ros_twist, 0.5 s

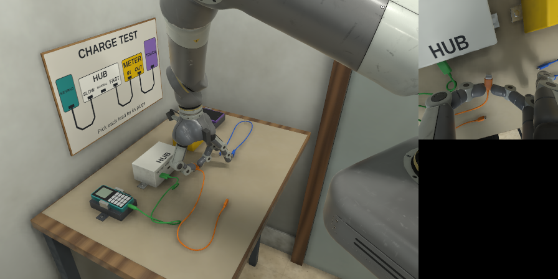R 577 155 40, 1 -6 -100, 19 -98 6, 8, tips 0 -17 158, 30 108 170, 0 15 160, -30 97 176. Base. Camera -57 481 591, 73 -42 -54, -51 -86 0

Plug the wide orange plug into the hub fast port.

twist: {linear: {x: 0.061, y: 0.023, z: -0.013}, angular: {x: 0.03, y: 0.02, z: 0.33}}
gripper: {position: 0.000}
thumb: {thumb_x: 0.000, thumb_y: 0.002, thumb_z: -0.004}
index: {index_x: 0.000, index_y: 0.000, index_z: 0.000}
middle: {middle_x: 0.000, middle_y: 0.001, middle_z: 0.002}
ring: {ring_x: 0.000, ring_y: -0.003, ring_z: 0.000}
cmd_vel: {linear: {x: 0.000, y: 0.000}, angular: {z: 0.000}}
